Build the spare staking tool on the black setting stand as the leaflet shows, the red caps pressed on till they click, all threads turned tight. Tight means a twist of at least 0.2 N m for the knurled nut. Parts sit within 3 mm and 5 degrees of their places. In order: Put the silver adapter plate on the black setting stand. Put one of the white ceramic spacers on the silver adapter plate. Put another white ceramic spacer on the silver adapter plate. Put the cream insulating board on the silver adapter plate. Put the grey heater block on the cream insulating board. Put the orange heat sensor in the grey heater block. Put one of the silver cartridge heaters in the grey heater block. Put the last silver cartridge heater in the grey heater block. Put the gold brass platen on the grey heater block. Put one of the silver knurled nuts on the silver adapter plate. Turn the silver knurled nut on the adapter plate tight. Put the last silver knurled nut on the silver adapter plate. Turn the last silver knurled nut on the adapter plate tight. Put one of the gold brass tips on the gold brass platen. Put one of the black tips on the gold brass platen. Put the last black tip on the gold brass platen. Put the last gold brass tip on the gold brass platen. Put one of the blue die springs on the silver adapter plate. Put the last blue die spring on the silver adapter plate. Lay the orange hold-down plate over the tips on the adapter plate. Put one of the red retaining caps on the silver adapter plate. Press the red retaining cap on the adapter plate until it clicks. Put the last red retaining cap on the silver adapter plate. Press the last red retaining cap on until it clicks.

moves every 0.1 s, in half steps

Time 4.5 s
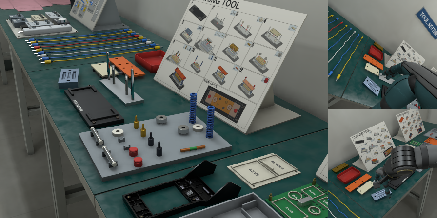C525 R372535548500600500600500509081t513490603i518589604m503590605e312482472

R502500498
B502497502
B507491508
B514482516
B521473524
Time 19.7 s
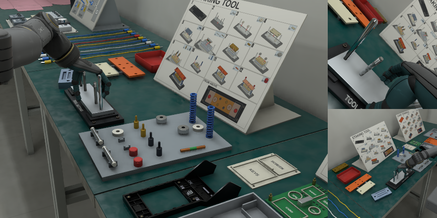C525 R450602483500600498589501545050t513508604i517570605m504571605e429547392

hold
R501500502
hold
hold
hold
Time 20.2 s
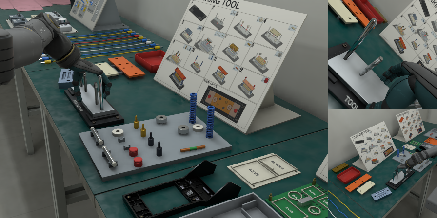C525 R451603484500600498589501545050t513508604i517570605m504571605e429547392

R501496498
R499494498
R501494498
hold
R502496501
R499496502
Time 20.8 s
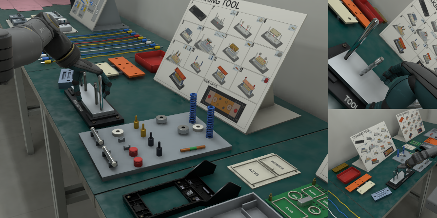C525 R451602483500600498589501545050t513508604i517570605m504571605e429547392

hold
R496496499
hold
R499498496
R502498499
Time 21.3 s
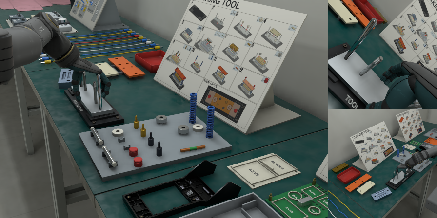C525 R450602483500600498589501545050t513508604i517570605m503571605e429547392

hold
R502498501
R502500501t503536491i500476496m500485497
R500500500
hold
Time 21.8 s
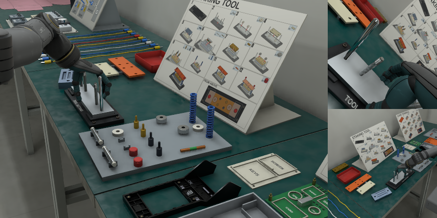C525 R451603483500600498589501545050t513508604i518570605m503571605e429547392

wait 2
R501496498
R502494499
R503494497
hold
R502496499
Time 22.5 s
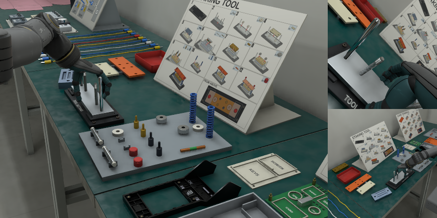C525 R451602483500600498589501545050t513508605i518570605m503570605e429547391

R502496501
R499496502500502500500
R498496499
R499498498
R499498496
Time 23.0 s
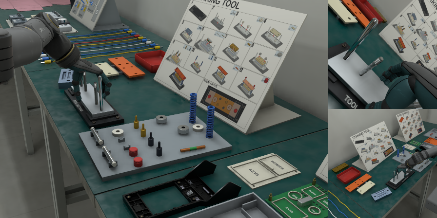C525 R451602483500600498589501545050t513508605i518570605m503570605e429547392

hold
R501496498
R501498498
R501500498
hold
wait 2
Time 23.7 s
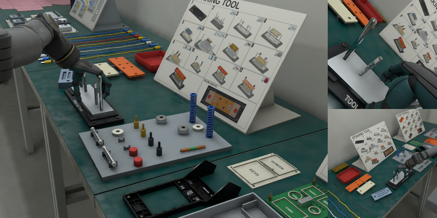C525 R451603483500600498589501545050t513508605i518570605m504570606e429547391

hold
R502496501
R502496499
hold
R502496501
hold
R500496500
R496496499
R497496497
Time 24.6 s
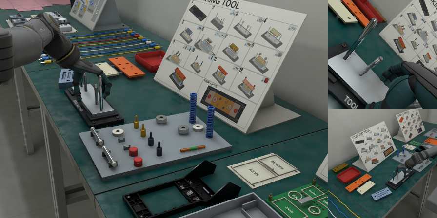C525 R451602483500600498589501545050t513508605i518570605m503570606e429547392

R499496496
R501498498
hold
hold
R500500500
hold
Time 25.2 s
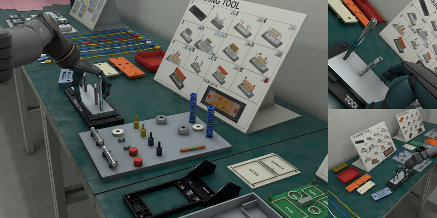C525 R451603483500600498589501545050t513508605i518570606m504570606e429547392

Rt504537490
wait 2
R501502498
R501508498
hold
R500506500t502528494i499482497m500489497
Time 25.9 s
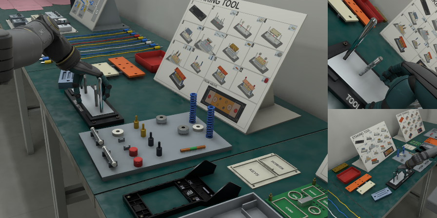C525 R451604483500600498589500545050t513508605i518570606m504570606e429547392

Rt501510500i499494500m500496500
Rt500499500i500501500m500501500
Rt500499500i500501500m500501500
Rt500499500i500502500m500502500
Rt500498500i500502500m500502500
Rt500494499i500505500m500505500
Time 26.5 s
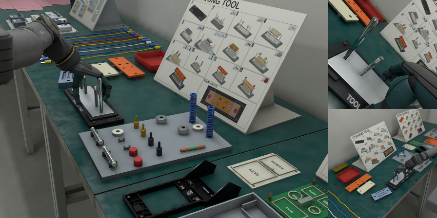C525 R451604483500600498590501545056t513505605i518573606m503573606e429547392

Rt500494500i500507500m500507500
Rt500497500i500505500m500504500
Ri500501500m500501500
R502496499t500502500i500498500m500498500
R502478499
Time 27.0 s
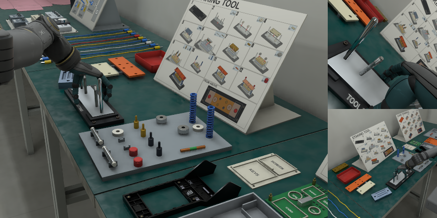C525 R451604483500600498590501545065t513500604i518578606m503578606e429547392

R503454497e494492492
R505422491
R509398482t500503500i500498500m500498500
R519390464t500509500i500493500m500492500e471466463
R528394446t500513500i500489500m500488500e460480451
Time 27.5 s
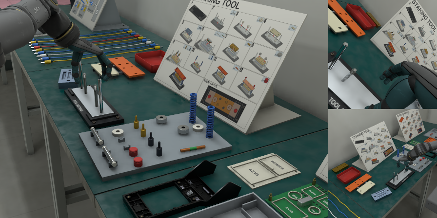C525 R452589480500600499589500545058t513504604i518575606m503574606e426542388

R541418422502500501500i500489500m500489500
R550444404t500505500i500498500m500498499
R556478391t501515498i500491499m500495499
R558506385t500502500i500498500m500498500e422534438
R557530387500498500500t500509499i500491499m500494500
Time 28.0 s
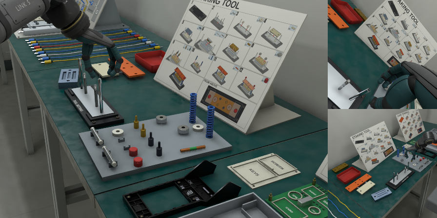C525 R464579459500600500589500545030t513520604i518562605m504563605e412544375

R556548393t499495501i500501500m500500501
R549570410m500501500
R539586428500500500500e452546478
R524588453e468544489
R513576475e479538494
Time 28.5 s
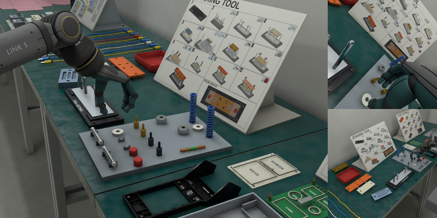C525 R472594442500600500589500546035t512516605i518563605m504563605e400553368

R505550489
hold
hold
hold
hold
R501516502
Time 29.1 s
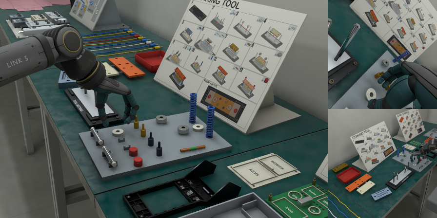C525 R472599441500600500589500546035t512516605i518563605m504564605e399556368

R502530501
R502538501
R500532500
R500522500
R500510500
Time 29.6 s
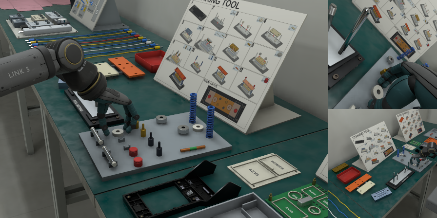C525 R472605442500600500589500546035t512516605i518563605m504564605e399558368

hold
Rt500504500i500497500m500497500
Rt500506500i500495500m500495500
Rm500495500
Rt500506500i500495500m500495500
Rt500506500i500495500m500495500
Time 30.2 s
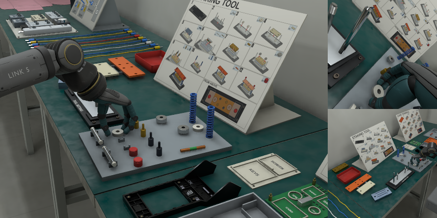C525 R472605441500600500589500546026t512519605i518558605m504558605e399558368

Rt500506499i500495500m500495500
Rt500507499i500495500m500495500
Rt500505499i500495500m500495500
Rt500504499i500499499m500499499
Rt501508498i500497499m500498499
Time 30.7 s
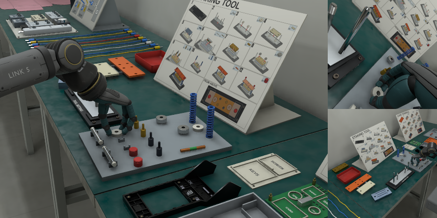C525 R472605441500600500589500546020t512521605i518553605m503554606e399558368

Rt501512497i499495498m500497498
Rt501513496i499494498
Rt501512497i499493498m500496498
hold
Rt500509498i500494499
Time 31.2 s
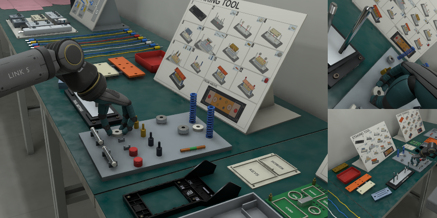C525 R472605441500600500589500546018t513523604i517553605m503554605e399558368

Rt500508498i500496499m500496499
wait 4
R501502502
hold
hold
Rt500510498i500495499
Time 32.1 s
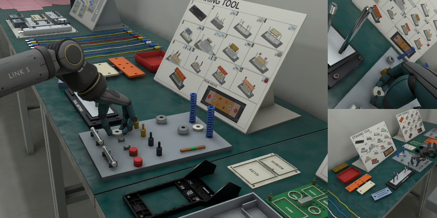C525 R472605442500600500589500546018t512523604i518552605m503554605e399558368

Ri500494498
Rt501512497
hold
R502490501m501495498
R501468502e501494498
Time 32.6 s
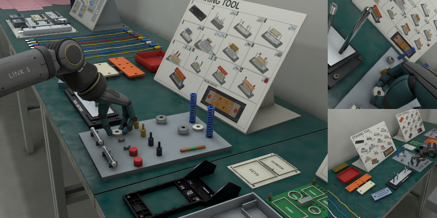C525 R472605442500600500589500546018t512523604i518552605m503554605e399558368

R498436508e505480497
R491406516t500508498i499496499m500497499e514470502
R484390535
R474390555
R463406577t501509498m500496499
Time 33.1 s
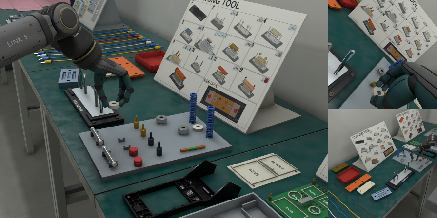C525 R470587446500600500589500545018t512523604i518552605m503554605e403551369

R452428596t501510497i500494498e562458532
R446454609502500501500t501511497m501495498
R442478616
R441496620e582468571
R440510622m500495498e583470582
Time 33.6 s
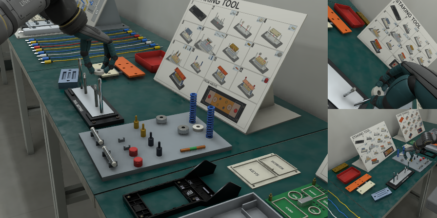C525 R459577469500600500589500545017t512523604i518552605m504554605e417542379

R441520620e581478594
R441526618e577484603
R448534602
R461538578
R476536549
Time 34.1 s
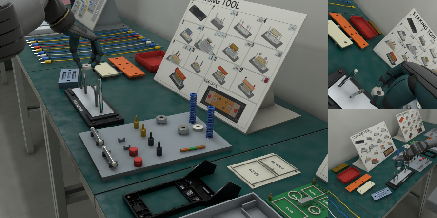C525 R447583491500600500589500545017t512523604i518552605m503554605e432539399

hold
R495510509t500508499i499496499m500496499
hold
hold
Rt501508498
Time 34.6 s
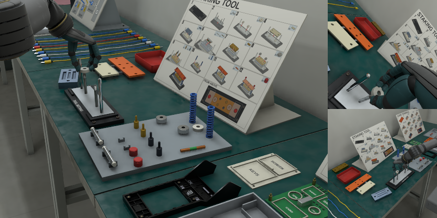C525 R445586495500600500589500545018t512523605i517552605m503554605e434539402

hold
hold
R501498498
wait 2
R500500500
R500504500
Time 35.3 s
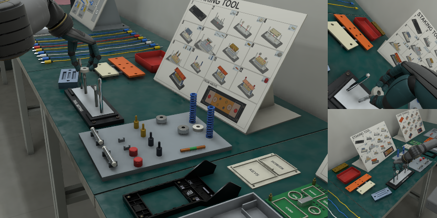C525 R445586495500600501589500545018t513523605i517553605m503554606e434539402

R498508499498500499500
R498510499
R500512500
R500510500
R500510500t499508498
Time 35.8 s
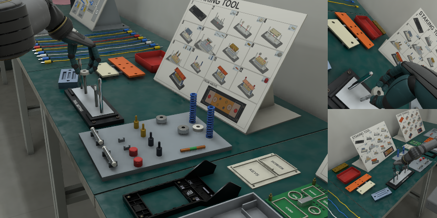C525 R445588494500600500589500545018t513523605i517553605m503554606e434539402

R500510500
R500510500
hold
hold
hold
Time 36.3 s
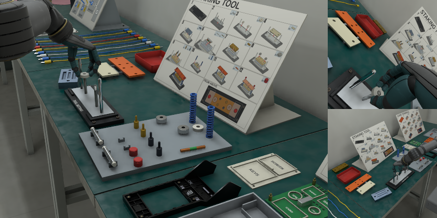C525 R445590495500600500589500545018t512523605i517552605m503554606e434540403

hold
R501518498
R501536498
R501554498e502524499
R500558500
R502552501
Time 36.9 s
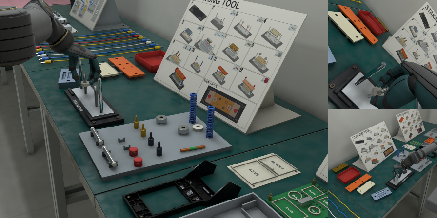C525 R445597494500600500589500545018t512523605i517553605m503554606e434542403

R502538501
hold
R501510498
hold
hold
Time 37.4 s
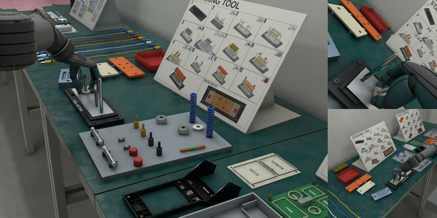C525 R445602495500600500589500545018t512523605i517552605m503554606e435544403

hold
Rt500504499i500498499m500498499
Rt500499500i500499500m500499500
Ri500501500m500501500
Rt500498500i500502500m500502500
Rt500498500i500503500m500503500
Rt500497500i500503500m500504500
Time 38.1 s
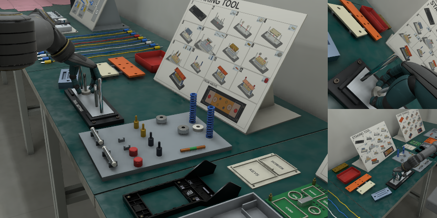C525 R445602494500600500589500545022t512521605i518555605m503556605e435544403

Rt500492500i500508500m500509500
Rt501491500i500509500m500510500
Rt501492500i500509500m501508500
Rt501494500i500506500m501505500
R500488500t501500500i500504500
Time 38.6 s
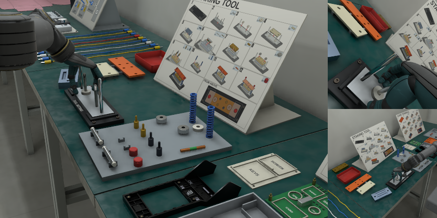C525 R445602494500600500589500545040t513513605i518564605m503565605e435544403

R500466500t500503500
R507434498i500499500m500498500e495478488
R515406490500496500500i500497500m500497500e488470478
R536400477500490500500m500496500e479474458
R564414458500482500500e467486441
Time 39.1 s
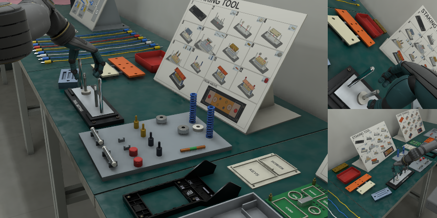C525 R447589493500600500588500547037t513515605i518564605m504564605e433540400

R589442444500476500500e460504428
R605472432500472500500e458522430
R612490428500470500500
R615500425501468498500
R615504425501468498500e476532468
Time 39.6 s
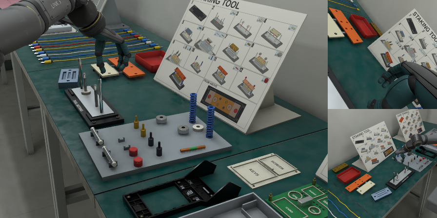C525 R468582480500600500577500564036t513515605i518564605m504563605e425543387

R615504425501468498500e488534482
R615504425500470500500e499534498
R617506425500470500500e509528511
R615506425500468500500e520522524
R615506427501468498500e526520534
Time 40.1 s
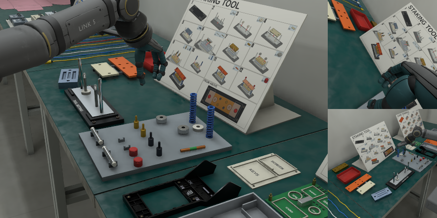C525 R493583464499600500561500579036t513515605i518564605m504563605e425549387

R615504427501468498500e534512549
R615508427499468498500e543504568
R602512434499472498500e546494578
R579518448499478498500e541496576
R552518465499486498500e529494558
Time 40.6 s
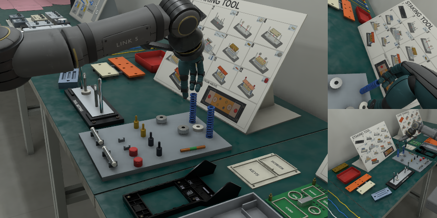C525 R515585450499600501542500591036t513515605i518564605m504563605e434550401

R528512483
hold
hold
R500500500500500500500
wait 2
R500514500
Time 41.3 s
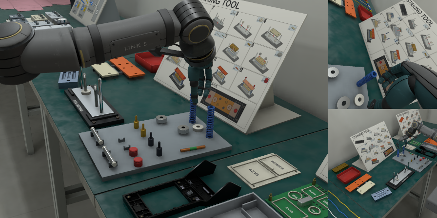C525 R519586448500600500539500592036t513515605i518564605m504563605e436550405

R500532500
R498558499498500499500
R498572499
R500574500
R499568502
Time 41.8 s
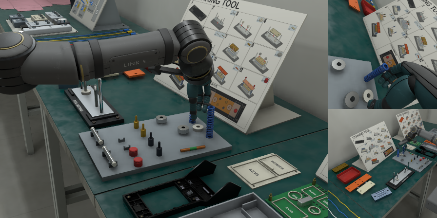C525 R518598448500600500539500592036t513515605i518564605m504563605e435554404

R499552502
R499536502
R500520500
hold
hold
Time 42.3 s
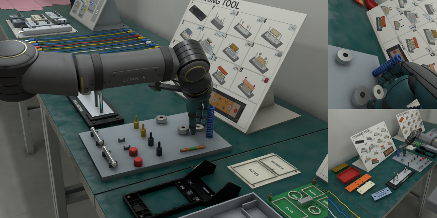C525 R518605448500600500539500592036t513515605i518564605m504563605e435557405

Rt500502500i500497500m500497500
Rt500505500i500495500m500495500
hold
Rt500505500i500495500m500495500
Rt500505500i500495500m500495500
Rt500506500i500495500m499495500
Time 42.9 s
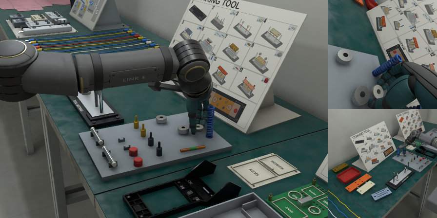C525 R518605448500600500539500592029t513517605i518559605m504557605e435557405

Rt500506500i500494500m499495500
Rt500506500i500494500m500495500
Rt500502500i500494500m500499500
R500502500t500502499
Rt500507498i500496499m500497499
